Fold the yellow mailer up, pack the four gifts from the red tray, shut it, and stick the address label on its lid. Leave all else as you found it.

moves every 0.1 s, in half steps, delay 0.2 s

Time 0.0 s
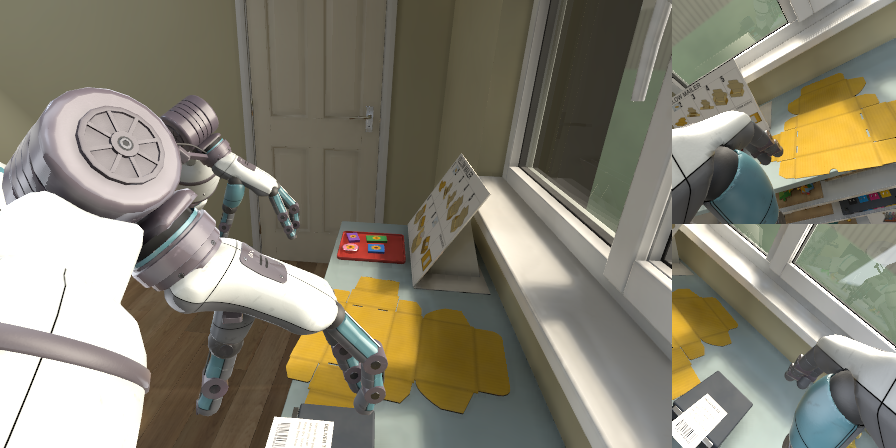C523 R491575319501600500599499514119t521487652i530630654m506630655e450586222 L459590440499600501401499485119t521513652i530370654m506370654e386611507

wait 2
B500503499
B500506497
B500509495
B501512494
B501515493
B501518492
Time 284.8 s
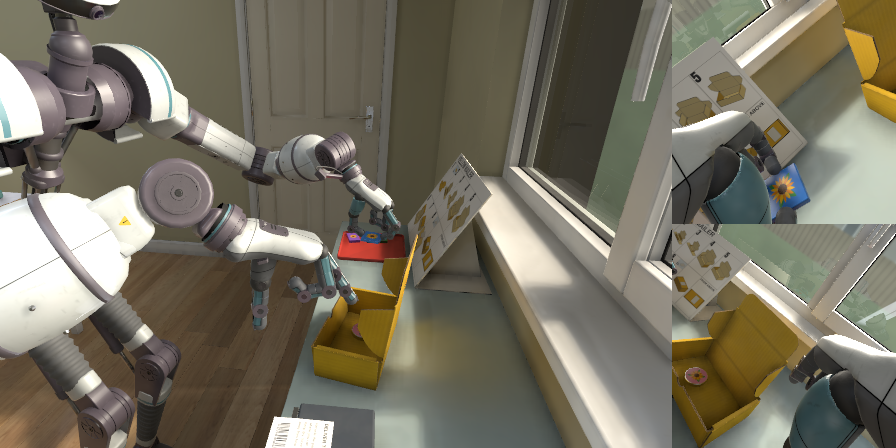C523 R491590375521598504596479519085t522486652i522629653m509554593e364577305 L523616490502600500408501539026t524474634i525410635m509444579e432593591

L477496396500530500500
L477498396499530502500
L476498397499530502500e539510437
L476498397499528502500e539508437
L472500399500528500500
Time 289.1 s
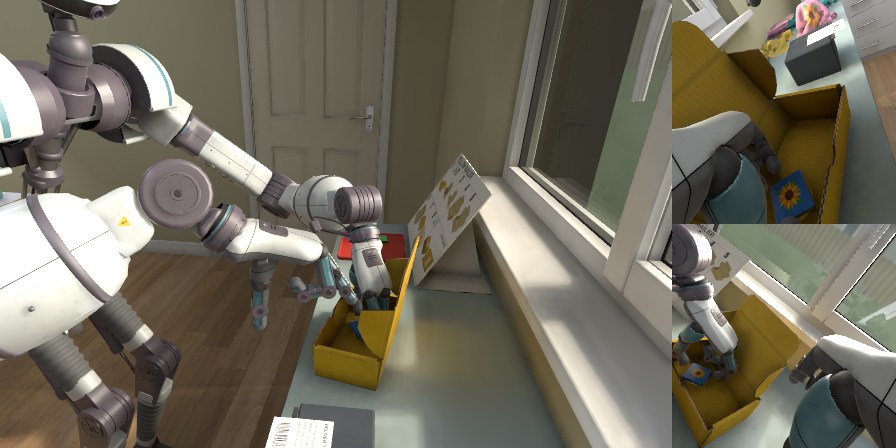C523 R490590374521598504596479519085t522486652i522629653m509554593e364577305 L517631422500600500463500593036t523481641i523403642m509446593e455604543

L471436564t500500499i500501498m500500501
L480454584t500499499i500500499
L491474599t501496499i501504498m500500498
L500484601t500501498i500500498m500499500
L508492603502502501500t500501500i500501500e473472586
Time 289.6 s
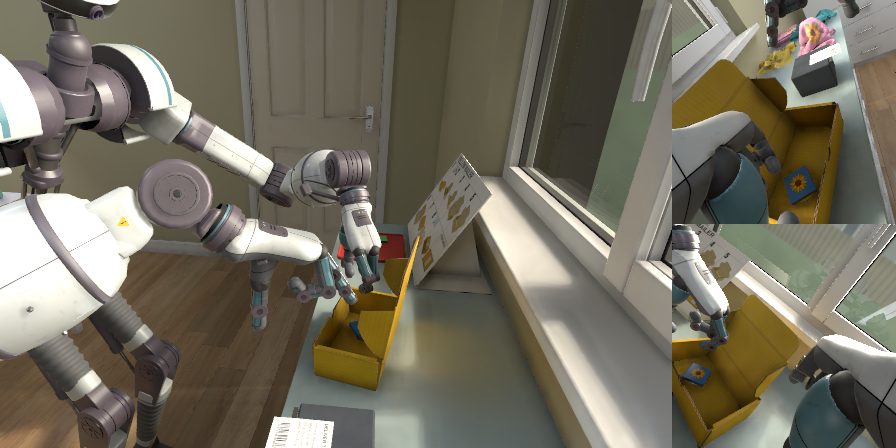C523 R490590374521598504596479519085t522486652i522629653m509554593e364577305 L511615436500600500463500593030t524477637i524407639m509446593e456598553

L516494604502504501500t500497499i500503499m500500498
L517498605502508501500t500501500i500499500m500500501
L518502603499510502500t500497499i500502498m500500499
L520504602499510502500t501495498i501504498m500500496
L520506602502510501500m500501496
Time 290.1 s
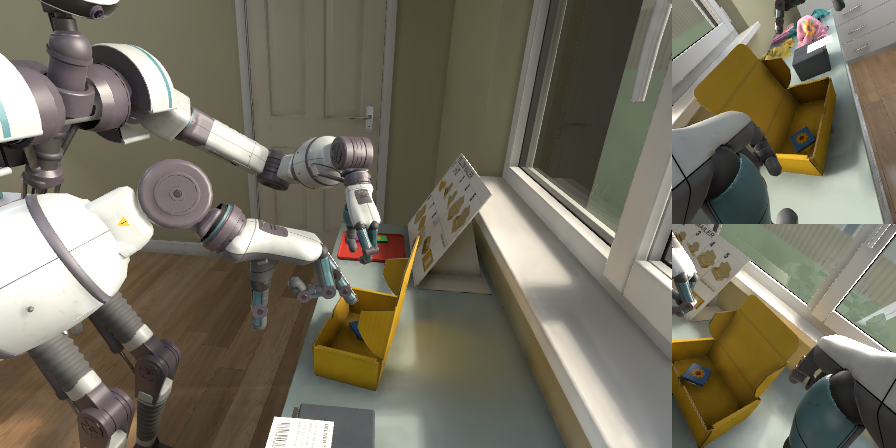C523 R490590374521598504596479519085t522486652i522629653m509554593e364577305 L514613462500600500467500594027t524475636i524409637m509446592e448592574

L520508602502510501500t501503498i500497499m500500502
L519510599502512501500t500505499
L522512599500512500500
L524514600500510500500
L525516601502510501500t500501500
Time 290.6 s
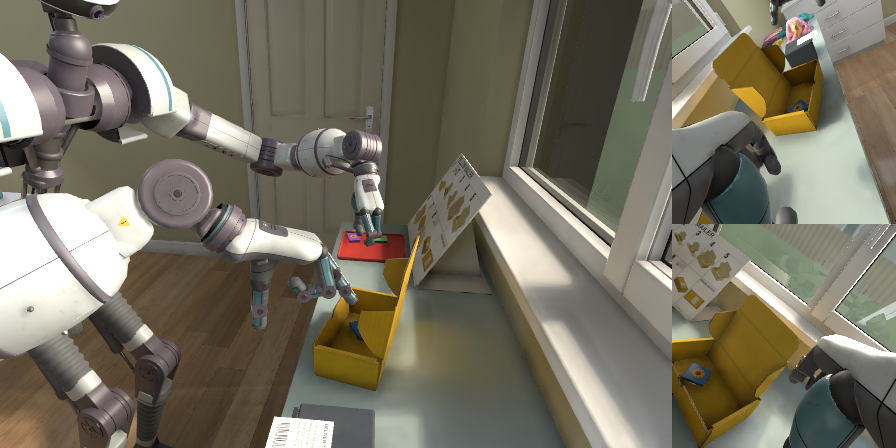C523 R490590374521598504596479519085t522486652i522629653m509554593e364577305 L518615488500600500476500597027t524475633i525409635m509446592e440585590

L524518600502510501500
L527520600502510501500
L527524600502510501500
L528526598500512500500
L531528598501512498500e494484513
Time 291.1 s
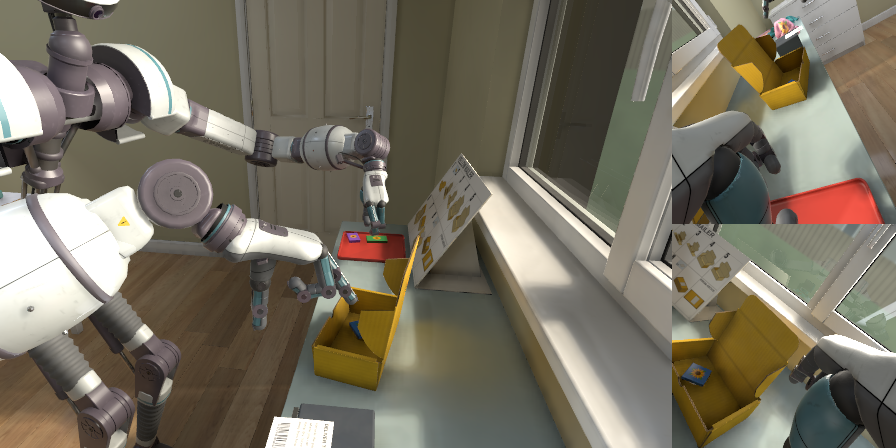C523 R490590374521598504596479519085t522486652i522629653m509554593e364577305 L525620513499600500485500599029t524476633i525408635m509445593e433579600

L532532599503510500500e499488507
L531532591502510501500e504492501
L518522559
L508508522
hold
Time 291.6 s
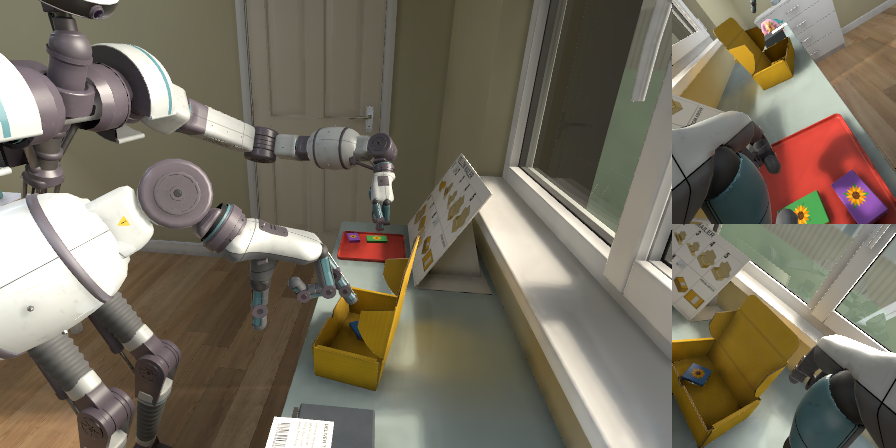C523 R490590374521598504596479519085t522486652i522629653m509554593e364577305 L532627537499600499495501600029t524476633i525408635m509445593e431577602

hold
hold
hold
L502530501498500499500
L502554501496502499500
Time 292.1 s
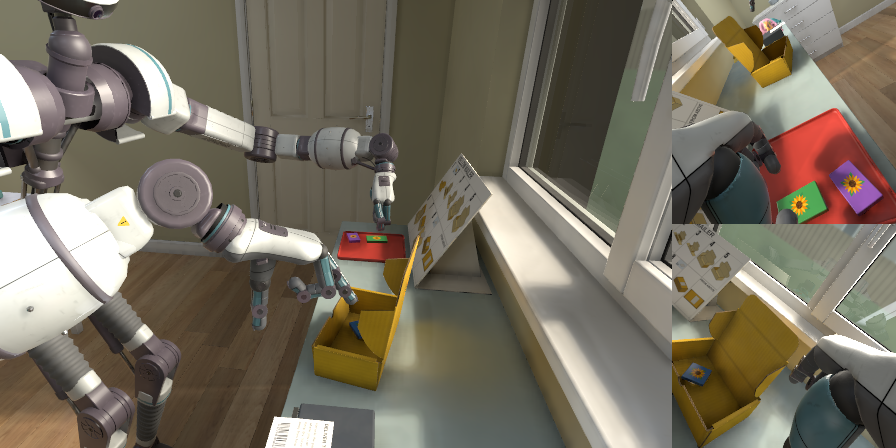C523 R490590374521598504596479519085t522486652i522629653m509554593e364577305 L532627538499600500495500600029t524476633i525408635m509445593e432577602

L500558500
L500538500
L500522500
L500516497
L500508490
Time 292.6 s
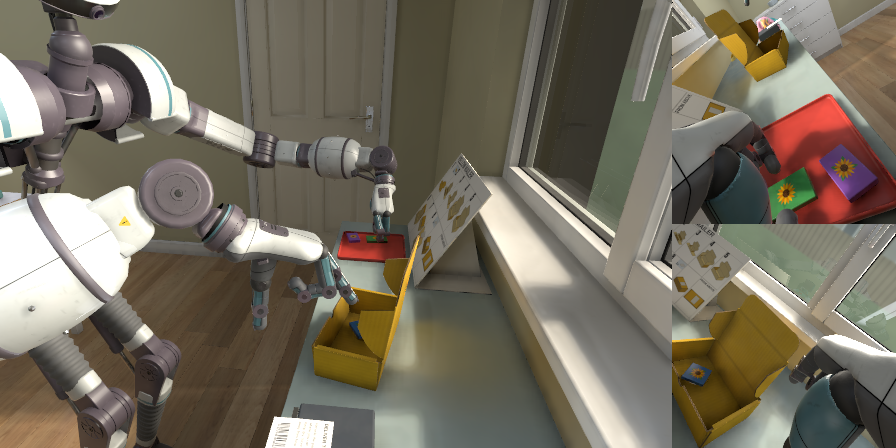C523 R491590374521598504596479519085t522486652i522629653m509554593e364577305 L533637539500600498496502600029t524476633i525408635m509445593e431581600

L500506484
L499506479
L501504480
L500508487
L501508498
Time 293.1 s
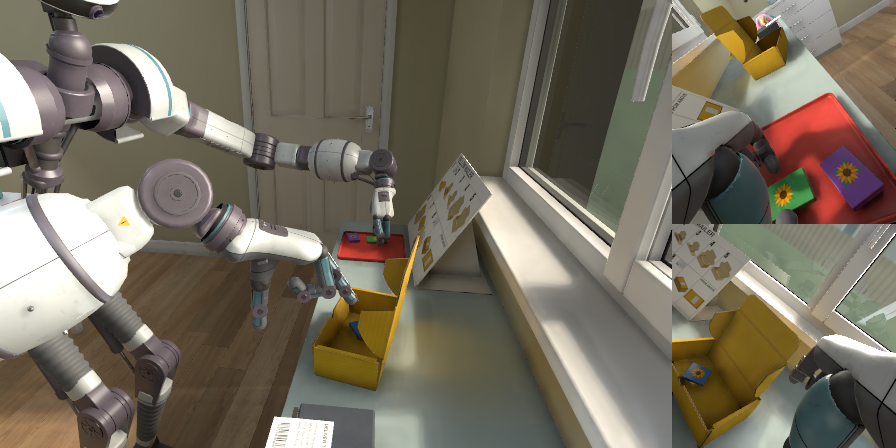C523 R490590374521598504596479519085t522486652i522629653m509554593e364577305 L533639535500600498496502600029t524476633i525408635m509445593e431582599

L500508503
hold
hold
hold
L499506502t500499500i500502500
Lt500495500i501505500
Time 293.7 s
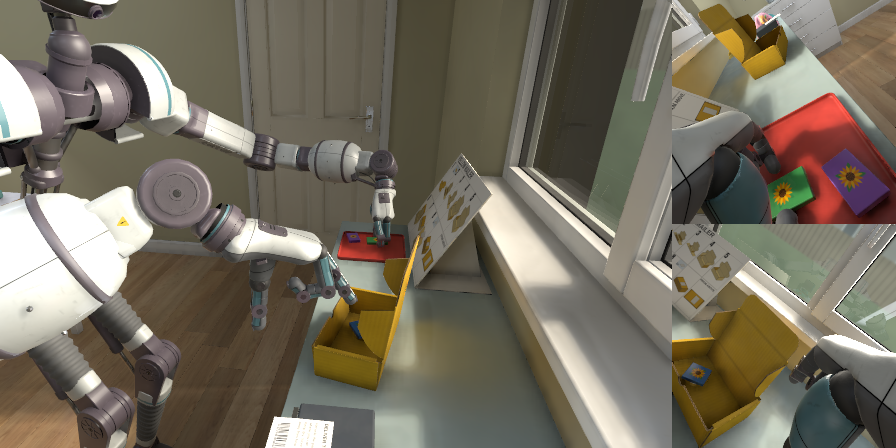C523 R490590374521598504596479519085t522486652i522629653m509554593e364577305 L533639534500600499496501600029t524476633i525408635m509445593e432583598

hold
Lt500495500i500505500
Lt500495500i500505500
Li500505500
Lt500498500i500501500
Lt501496498i501504498m500500499
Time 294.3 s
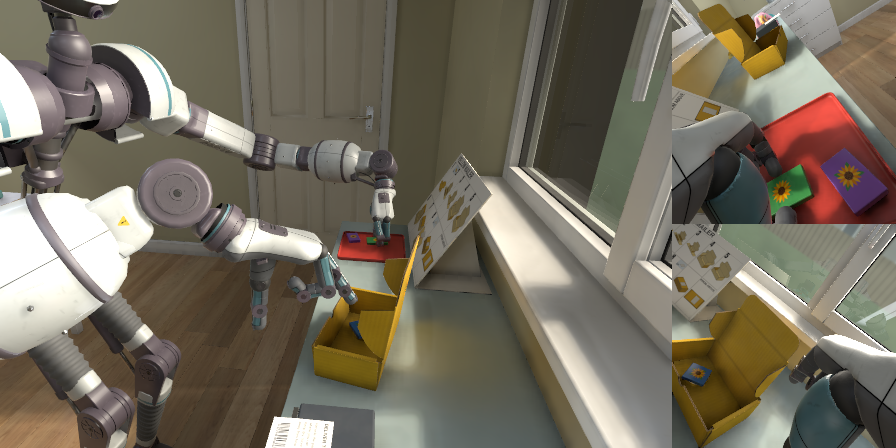C523 R490590374521598504596479519085t522486652i522629653m509554593e364577305 L533639535500600499496501600023t524473634i525414635m509445593e432583599

Lt501490497i501509496m500501496
Lt501487496i502513495
Lm500500496
Lt501486496i502514495m500500496
Lm500500496
Lm500500496
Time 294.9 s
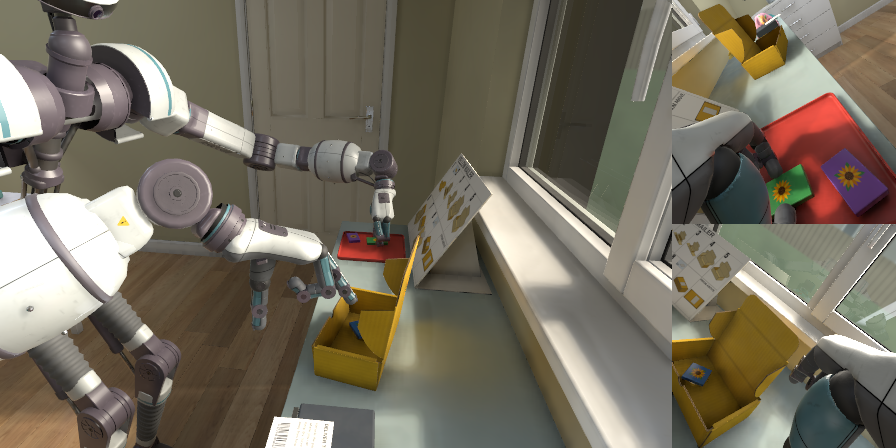C523 R490590374521598504596479519085t522486652i522629653m509554593e364577305 L533639535500600499496501600019t524470633i525416635m509446588e432583599

Lm500500496
hold
L500504500m500500496
L500498500
L502492501
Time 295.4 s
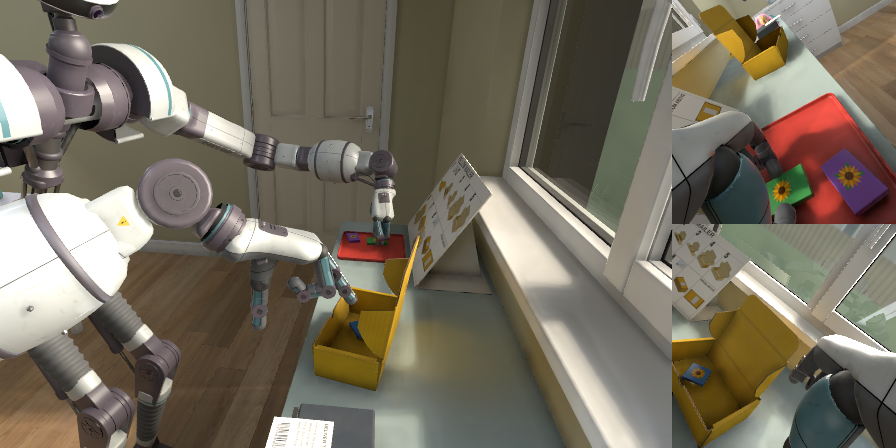C523 R490590374521598504596479519085t522486652i522629653m509554593e364577305 L533639535500600499496501600019t524470634i525416635m509446582e432583599

L502484501m500498498
L500476500
L500470500
L500460500
L500450500
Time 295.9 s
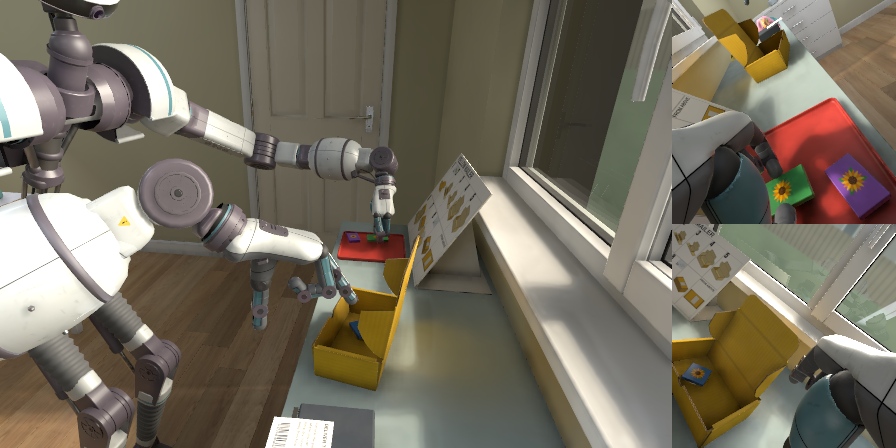C523 R490590374521598504596479519085t522486652i522629653m509554593e364577305 L533636535500600498496502600020t524470634i525416635m509444578e432582599

L500456500
L500476500
hold
hold
hold
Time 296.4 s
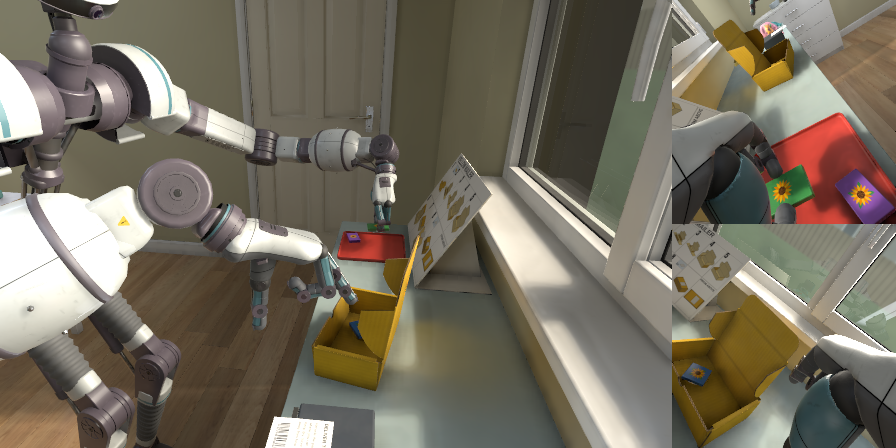C523 R490590374521598504596479519085t522486652i522629653m509554593e364577305 L533627535500600498496502600020t524470634i525416635m509444578e432579601

hold
L492474462500498500500
L484452425500494500500e511492496
L479446400500494500500e516494490
L478458401502494501500
L479474397500492500500
L480486395500492500500
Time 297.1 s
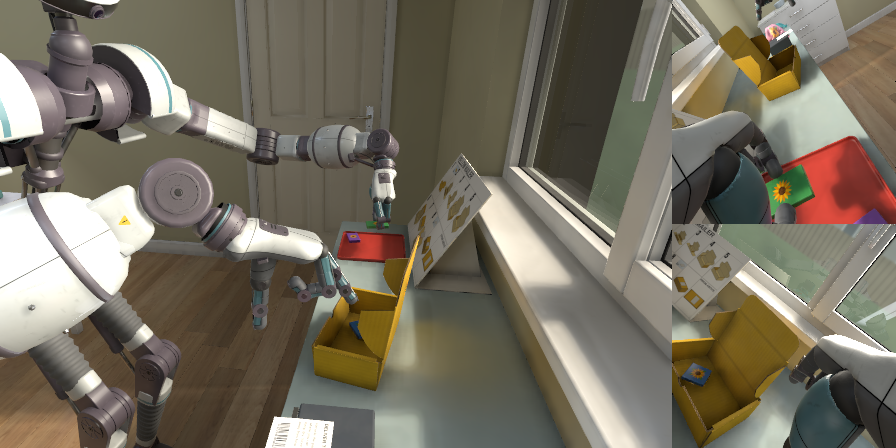C523 R490590374521598504596479519085t522486652i522629653m509554593e364577305 L530620523500600498493501600020t524470634i525416635m509444578e434578600

L478492394499494502500
L480492393497494500500
L478494391498494499500
L478496388500492500500
L478494388500492500500
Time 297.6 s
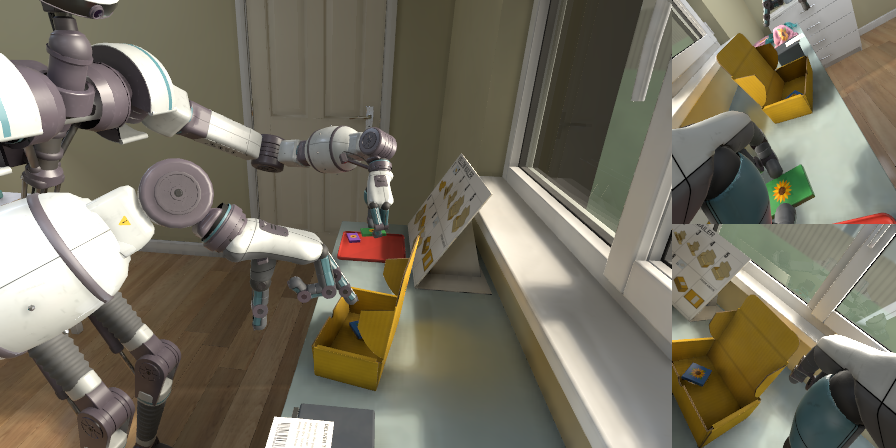C523 R491590374521598504596479519085t522486652i522629653m509554593e364577305 L525616496499600499487501599020t524470634i525416635m509444578e440583591

L478498388500494500500
L478496388498494499500
L475498389498494499500
L471498391500494500500
L470500392500492500500
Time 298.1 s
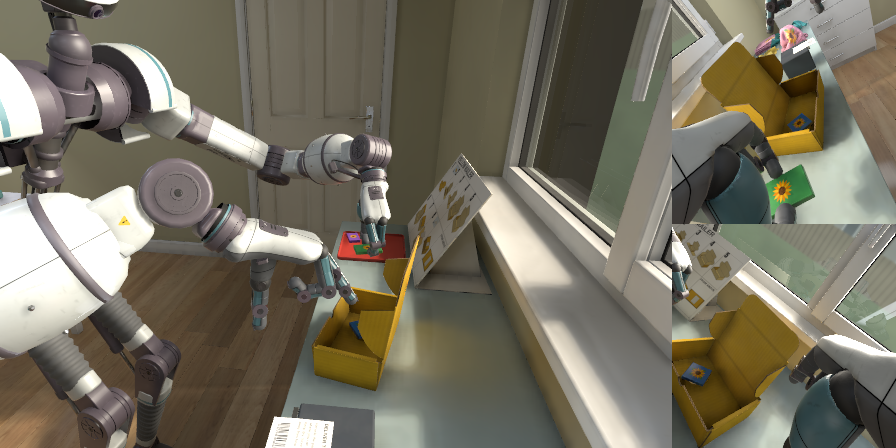C523 R490590374521598504596479519085t522486652i522629653m509554593e364577305 L520615468499600499480500598020t524470634i525416635m509444578e449589576

L463500391500492500500
L457500392498494499500
L458502393498494499500
L464506395500494500500e520516426
L481508394500494500500e523512418
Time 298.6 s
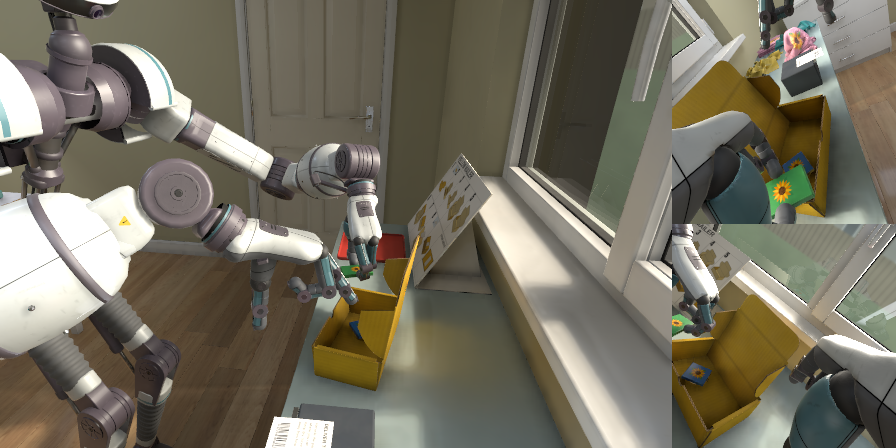C523 R491590374521598504596479519085t522486652i522629653m509554593e364577305 L512614440499600500474500597020t524470634i525416635m509444578e455596558

L498514395501492498500
L512536404500492500500
L519554417498494499500
L519582448498494499500
L513592477500494497500
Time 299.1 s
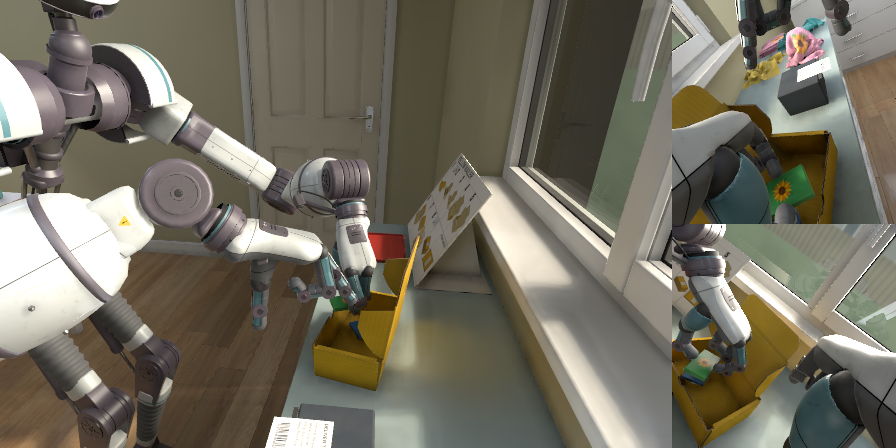C523 R490590374521598504596479519085t522486652i522629653m509554593e364577305 L508618414499600501468499595020t524470634i525416635m509444578e461599537

L510566498
L506526502
L502504501498498499500
L499502502
hold
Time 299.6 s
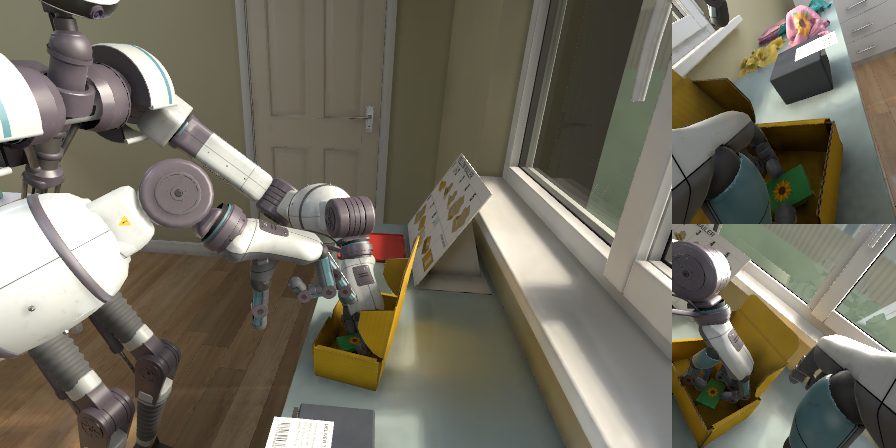C523 R491590374521598504596479519085t522486652i522629653m509554593e364577305 L511634407499600501465499594020t524470634i525416635m509444578e457605531

hold
hold
L500512500
L500522500
L500530500
L500528500t500490496i502511496
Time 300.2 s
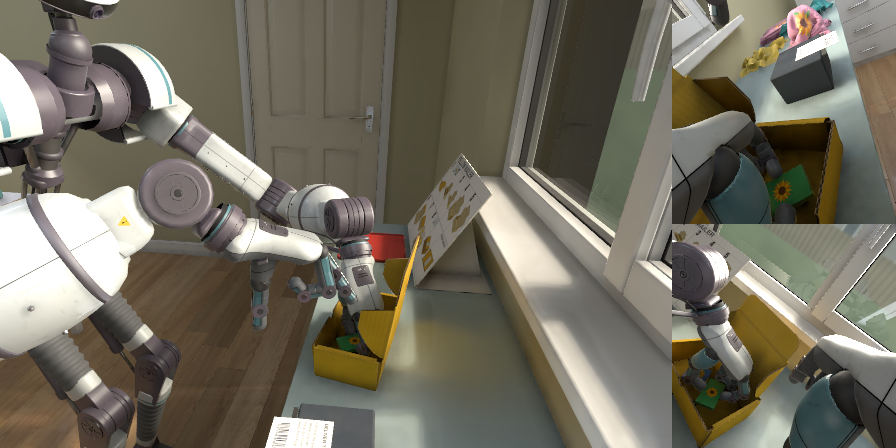C523 R490590374521598504596479519085t522486652i522629653m509554593e364577305 L511635407500600500464500593020t524470634i525416635m509444578e457605531

L500520500t500496499i501504499
L500508500t500501500i500499500
hold
Lt500502500
Li500499500
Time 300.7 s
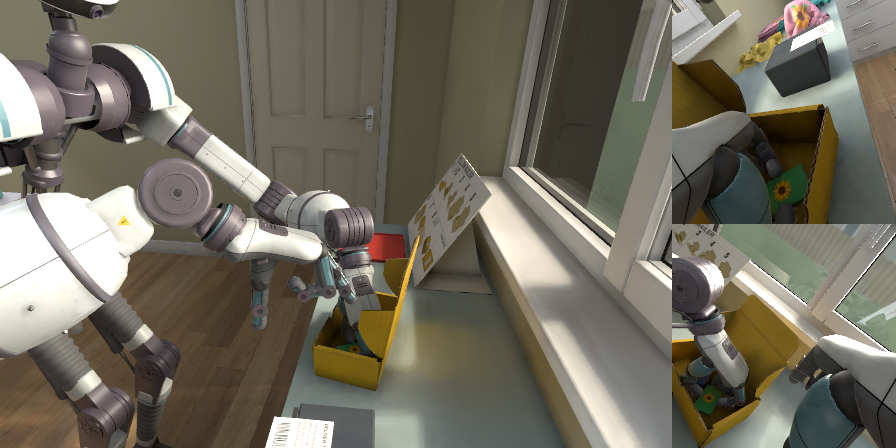C523 R490590374521598504596479519085t522486652i522629653m509554593e364577305 L511640407500600500464500593021t524471634i525415636m509444578e455607531

Lt500504500i499497500
Lt500507502i499492500m500501504
Lt500507502i499490500m500501507
Lt500504502i499491501m500500507
Li500497500m500500507
Li500502500m500500507
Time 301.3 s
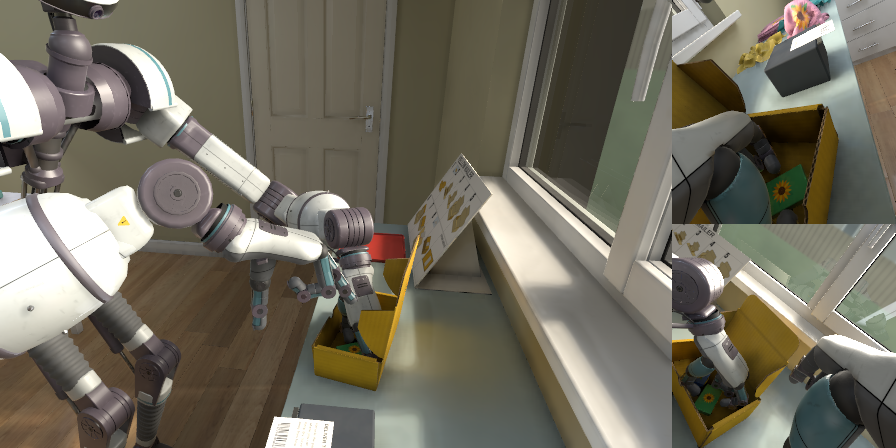C523 R490590374521598504596479519085t522486652i522629653m509554593e364577305 L511640407500600500464500593031t524477635i524406635m509445583e455607531

Lm500501506
Lm500501504
Lt500503501
hold
L499498502
L499490502
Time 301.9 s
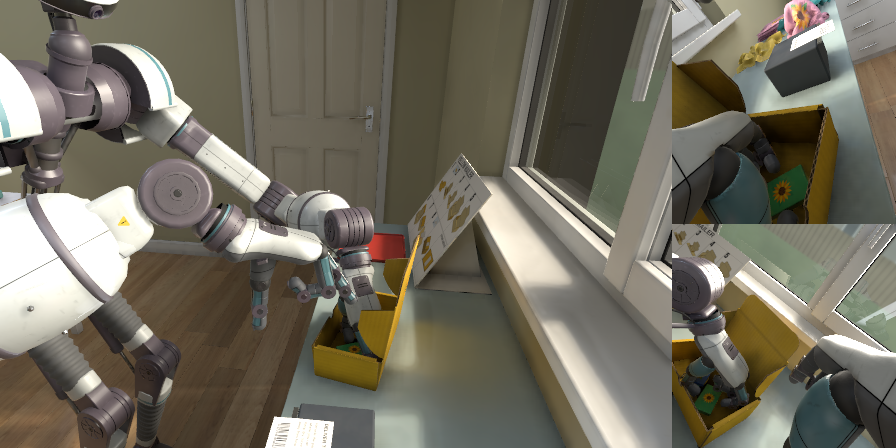C523 R490590374521598504596479519085t522486652i522629653m509554593e364577305 L511640406500600500464499593030t524477635i524407635m509446592e456607531

L500464500t500502501
L501428498t500498498
L495404506
L482402519
L477418543t500499499
